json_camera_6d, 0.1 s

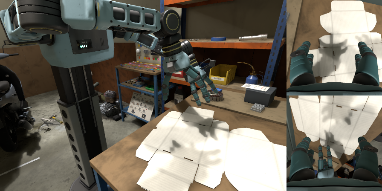R 140 -15 528, 34 87 35, -89 18 42, 112, tips 19 -66 131, 19 66 131, -19 66 131, -19 -66 131. L 268 4 638, 47 88 -5, -60 27 -75, 112, tips 19 66 131, 19 -66 131, -19 -66 131, -19 66 131. Base. Camera 1257, -6 -92 -39
{"right": {"position": [0.140, -0.015, 0.528], "rotation": [-0.303, 0.451, -0.839, -0.890, 0.180, 0.418], "gripper": 0.112, "thumb": [0.019, -0.066, 0.131], "index": [0.019, 0.066, 0.131], "middle": [-0.019, 0.066, 0.131], "ring": [-0.019, -0.066, 0.131]}, "left": {"position": [0.268, 0.004, 0.638], "rotation": [0.653, -0.381, -0.654, -0.597, 0.272, -0.754], "gripper": 0.112, "thumb": [0.019, 0.066, 0.131], "index": [0.019, -0.066, 0.131], "middle": [-0.019, -0.066, 0.131], "ring": [-0.019, 0.066, 0.131]}, "base": [0.000, 0.000, 0.000]}

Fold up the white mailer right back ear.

{"right": {"position": [0.150, 0.026, 0.506], "rotation": [0.201, 0.218, -0.955, -0.860, 0.506, -0.066], "gripper": 0.112, "thumb": [0.019, -0.066, 0.131], "index": [0.019, 0.066, 0.131], "middle": [-0.019, 0.066, 0.131], "ring": [-0.019, -0.066, 0.131]}, "left": {"position": [0.268, 0.005, 0.638], "rotation": [0.653, -0.381, -0.655, -0.597, 0.273, -0.754], "gripper": 0.112, "thumb": [0.019, 0.066, 0.131], "index": [0.019, -0.066, 0.131], "middle": [-0.019, -0.066, 0.131], "ring": [-0.019, 0.066, 0.131]}, "base": [0.000, 0.000, 0.000]}
